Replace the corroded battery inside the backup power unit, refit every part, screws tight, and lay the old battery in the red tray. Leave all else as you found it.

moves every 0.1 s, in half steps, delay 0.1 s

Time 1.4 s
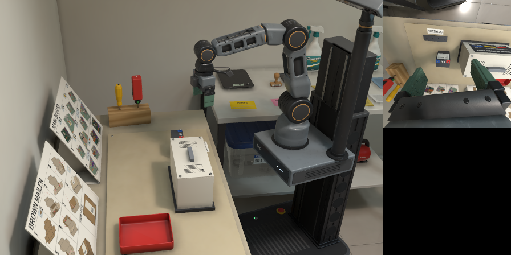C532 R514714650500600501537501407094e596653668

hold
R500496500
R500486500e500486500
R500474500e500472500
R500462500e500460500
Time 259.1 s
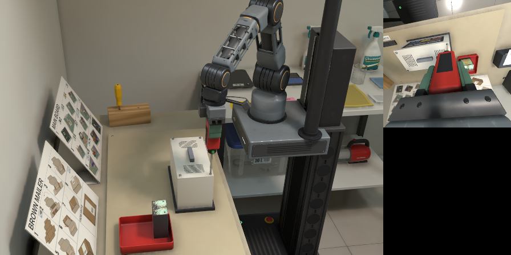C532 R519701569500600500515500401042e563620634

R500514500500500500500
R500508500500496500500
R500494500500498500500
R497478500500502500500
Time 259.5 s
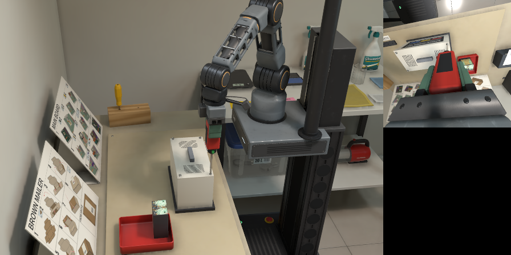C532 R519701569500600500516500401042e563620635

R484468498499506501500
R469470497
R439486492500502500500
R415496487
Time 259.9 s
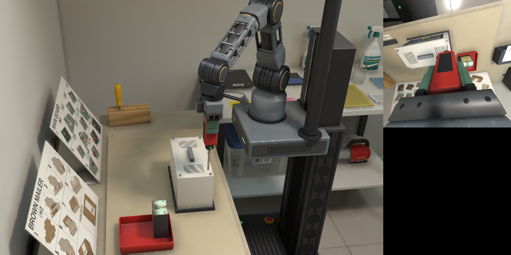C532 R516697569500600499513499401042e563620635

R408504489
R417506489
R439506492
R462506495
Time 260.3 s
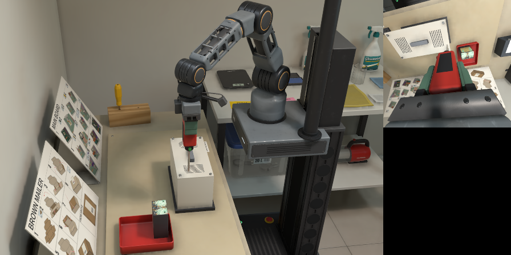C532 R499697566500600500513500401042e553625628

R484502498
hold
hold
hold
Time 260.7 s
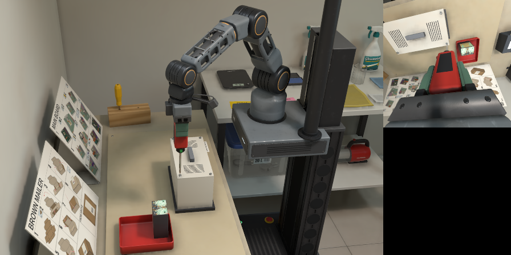C532 R494698566500600500513500401042e550628626

hold
R500502503
R499506504
R499512504
R500514503
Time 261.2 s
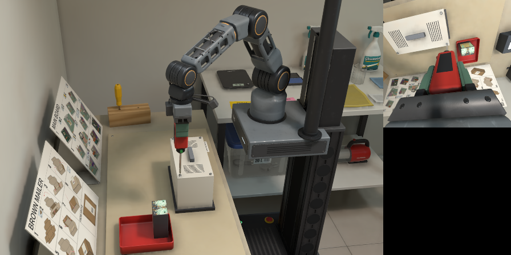C532 R493699566500600500513500401042e550628626

R500514500
R500514500
R500514500
hold
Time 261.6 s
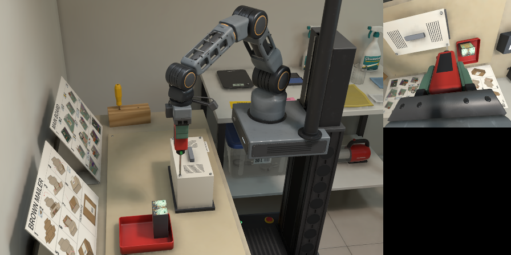C532 R494700566500600499513499401042e549628626

R499516499
hold
hold
R500516500
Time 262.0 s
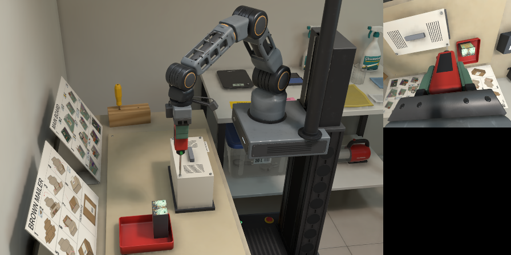C532 R494701566500600500513500401042e549628626

hold
R500518500
hold
hold
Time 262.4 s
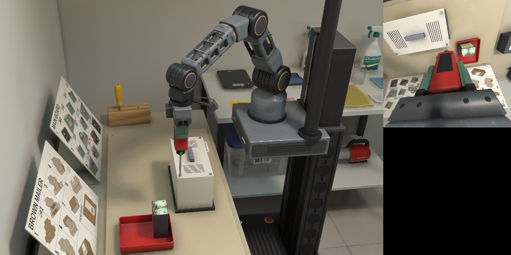C532 R494701566500600499513500401042e549628626

R497518500
hold
hold
R500518500
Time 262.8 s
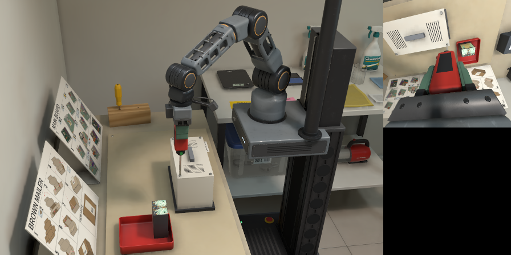C532 R494701566500600499513499401042e549628626

hold
R500520500
hold
hold
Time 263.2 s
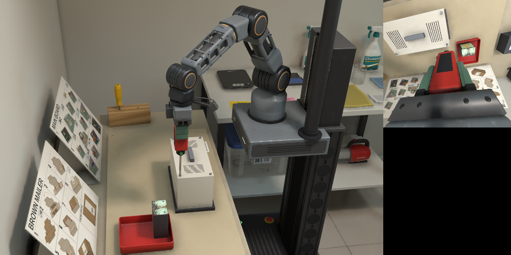C532 R494701566500600499513499401042e549628626

hold
R499520499
hold
R499520499
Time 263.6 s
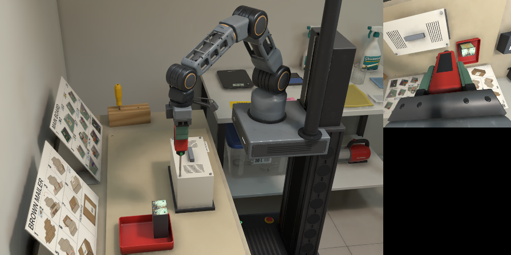C532 R494701566500600499513499401042e549628626

hold
hold
hold
hold
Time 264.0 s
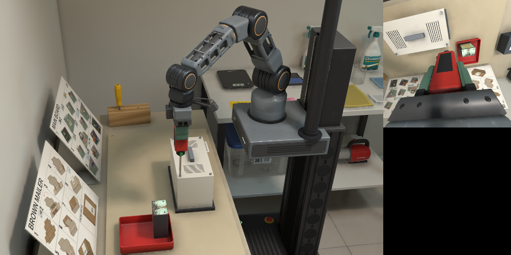C532 R494701566500600500515500401042e549628626

hold
hold
hold
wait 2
R499516501500500500500
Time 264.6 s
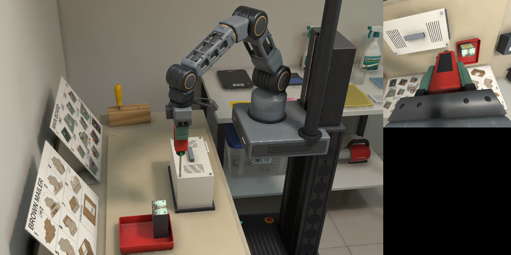C532 R494701566500600500515500401042e549628626

R499510501500496500500
R500496500500498500500
R500480500501502501500
R498470513501504501500
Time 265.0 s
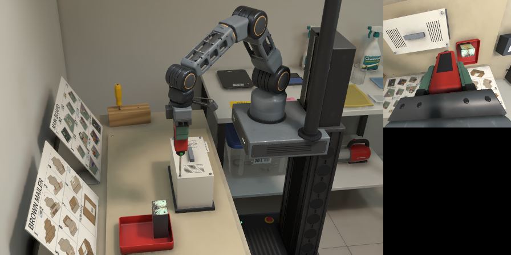C532 R493701566500600500515500401042e550628626

R498468530500504500500
R492482555
R489494575500502500500
R487498596
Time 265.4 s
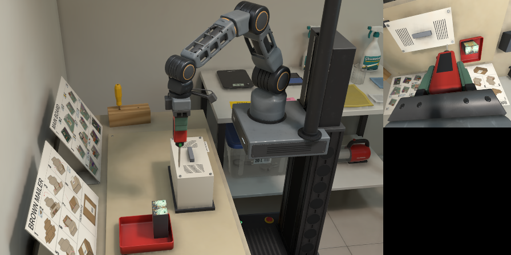C532 R492697576500600500513500401042e552624633

R487498604
R487498607
R486498609
R486498609
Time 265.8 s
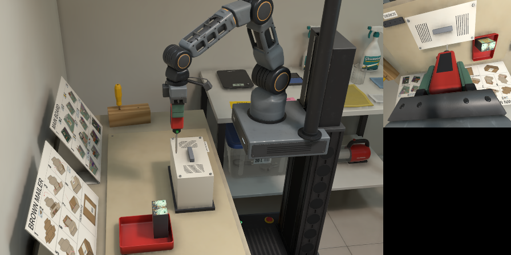C532 R490697596500600500513500401042e555620641

R486500606
R487504596
R489506580
R491506556
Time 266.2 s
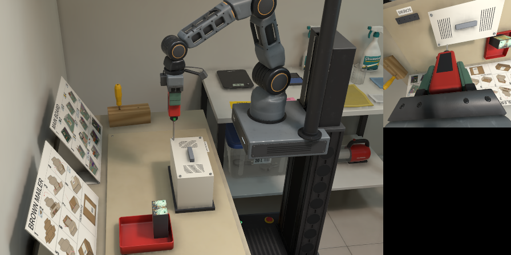C532 R487697618500600499513499401042e560617650

R495504535
R497502517
hold
R500498500
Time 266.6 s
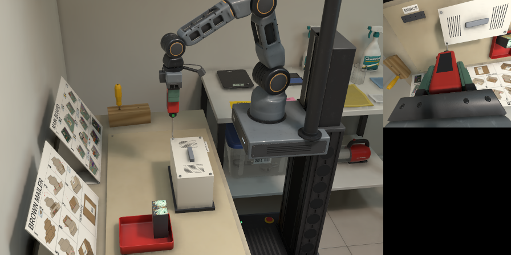C532 R486698623500600500513500401042e560617651

hold
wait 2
R501502499
R503506500
R503510500
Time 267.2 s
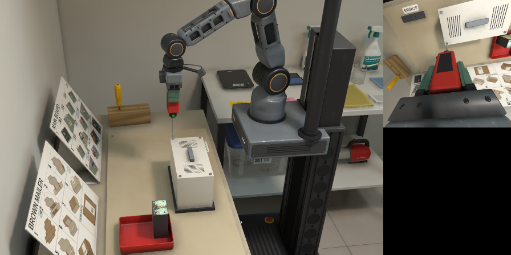C532 R486699623500600500513500401042e560617651

R501512499
R500514500
R500516500
hold
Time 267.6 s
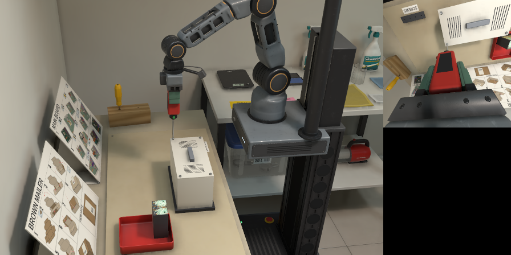C532 R487700623500600500513500401042e559617651

R499518499
hold
hold
hold
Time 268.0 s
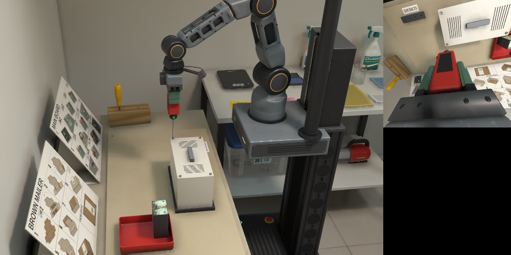C532 R487700623500600500513500401042e559617651

R500520500
hold
hold
R499520499
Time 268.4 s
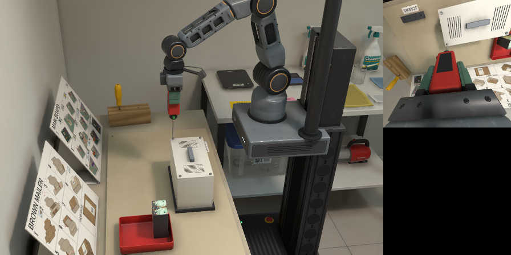C532 R487700623500600500513500401042e559617651

hold
R499520499
hold
R500520500
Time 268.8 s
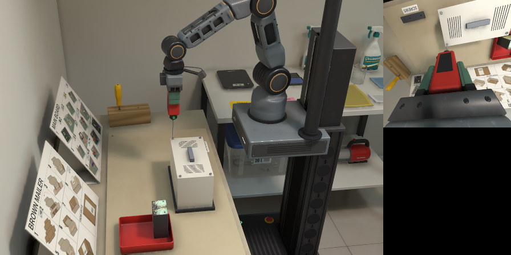C532 R487701623500600500513500401042e559617651

R500518500
R500520500
hold
hold
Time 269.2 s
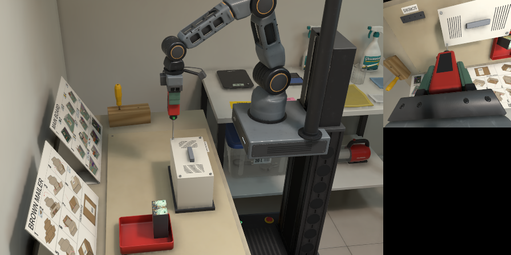C532 R487701623500600500513500401042e559617651

R499520499
R499522499
hold
hold
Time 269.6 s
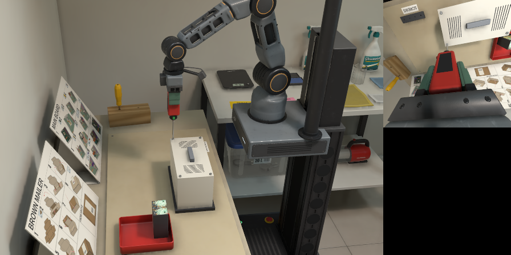C532 R487701623500600500513500401042e559617651

hold
hold
hold
hold
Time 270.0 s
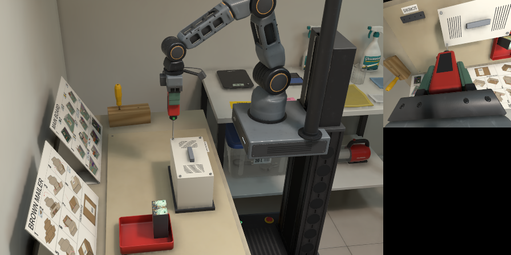C532 R487701623500600500513500401042e559617651

hold
hold
hold
hold
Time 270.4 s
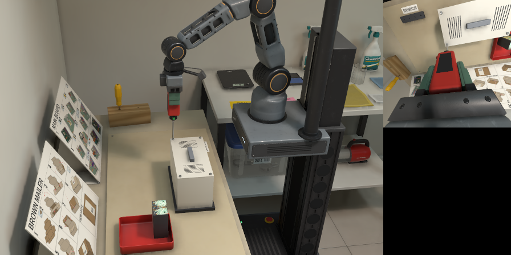C532 R487701623500600501514501401042e559617651

hold
R499520501
hold
hold
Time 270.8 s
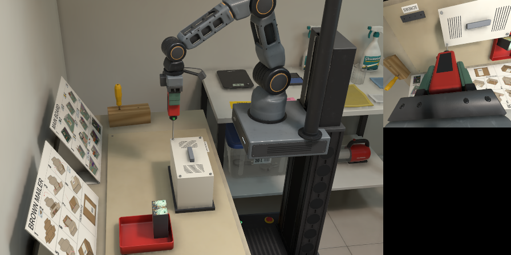C532 R487701623500600500514500401042e559617651

R500516500500498500500
R500510500500496500500
R500494500
R499478504499502499500
R494470517500504500500
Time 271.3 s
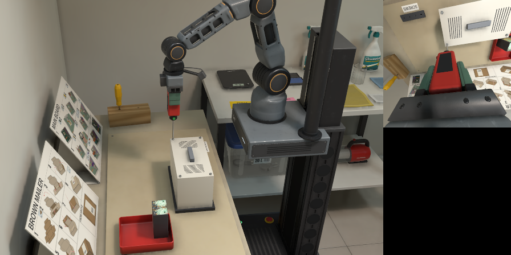C532 R487701623500600500516500401042e559617651

R490474535500504500500
R476498559
R465514582500500500500
R460522597500498500500
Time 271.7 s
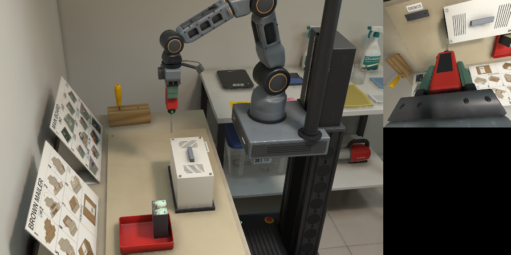C532 R484698630500600500514500401042e560617653

R459524604
R457524605501496501500
R456524607
R457524608
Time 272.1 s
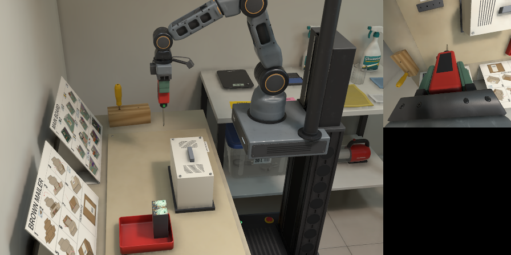C532 R474703653500600500516500401042e551619658

R456524607501498501500
R456524607501496501500
R456524607
R457524608500498500500
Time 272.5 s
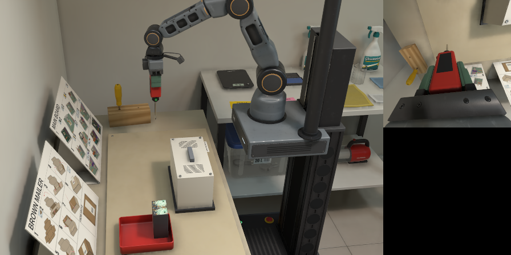C532 R467708672500600500517500402042e543623663

R456524607500496500500
R456524607501496501500
R457524605
R456524604501498501500
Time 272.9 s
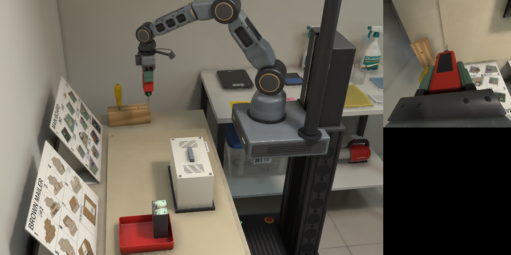C532 R457714698500600499520499402042e530633675

R455524603
R455524597501496501500
R461520583
R469514558
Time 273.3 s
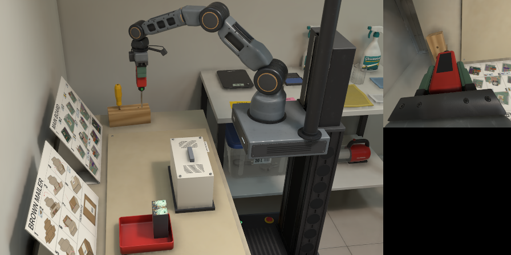C532 R448719718500600499521499402042e521647686

R480508536
R490504515
hold
hold
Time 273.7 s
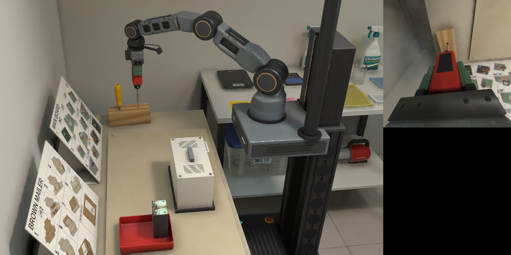C532 R444721725500600500522500402042e518653688

hold
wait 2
R500502497
R500512497
R500526497
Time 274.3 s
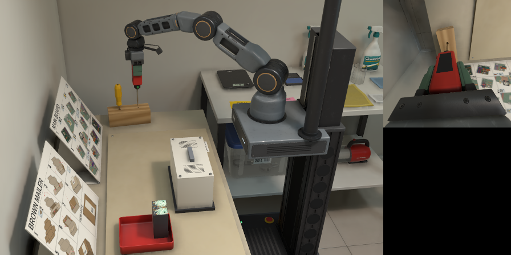C532 R444721725500600500522500402042e518653688

R501540499
R501552499
R500556500
R500556500
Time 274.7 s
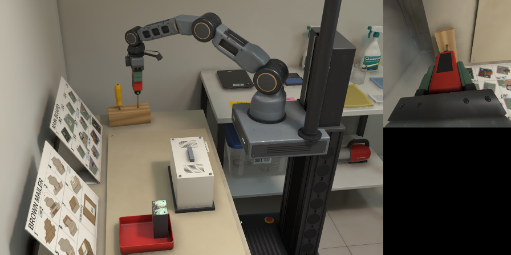C532 R444730724500600500522500402042e517655689

R500542500
R500526500
R500510500
R500502500
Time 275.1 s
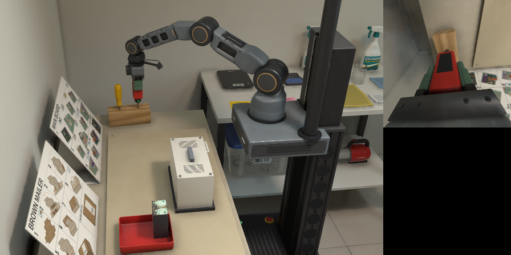C532 R444740724500600500522500402042e515659690

hold
hold
R500500500500500500526
hold
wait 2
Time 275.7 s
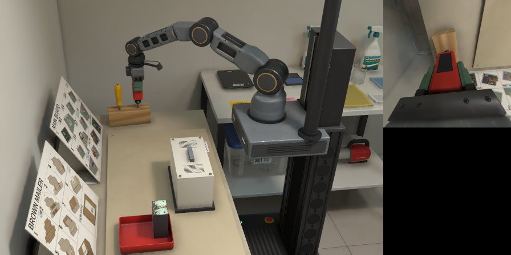C532 R444740724500600500522500402042e515660690

hold
hold
hold
hold
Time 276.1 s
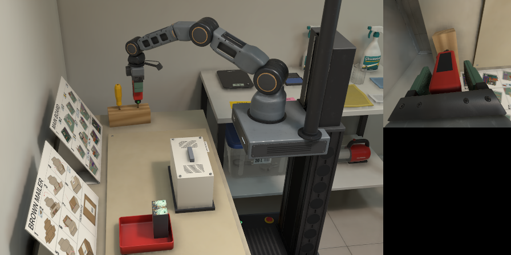C532 R444740724500600500522500402068e515659690

R500494500
R500486500
R500466500
R500446500
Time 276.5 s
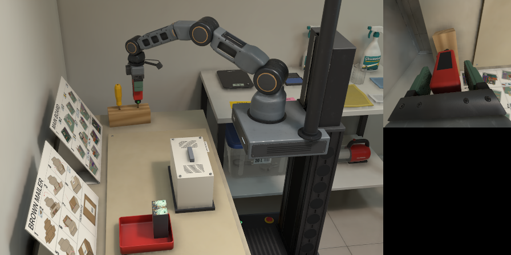C532 R444738724500600500522500402068e515659689

R501426499
R504418496
R512424486500500500526
R524444471
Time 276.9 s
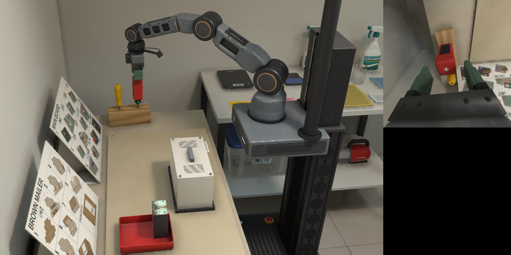C532 R445722724500600500522500402068e518653688

R542464454
R556478437
R562486432
R555492436
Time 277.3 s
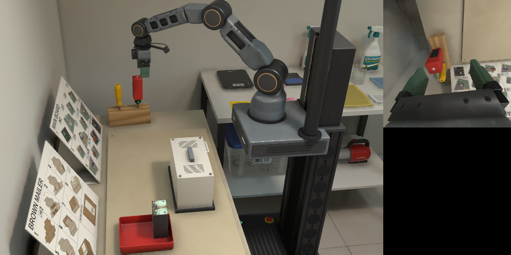C532 R454716713499600500522500402094e526640682

R542494451
R529496466
R516498482
hold
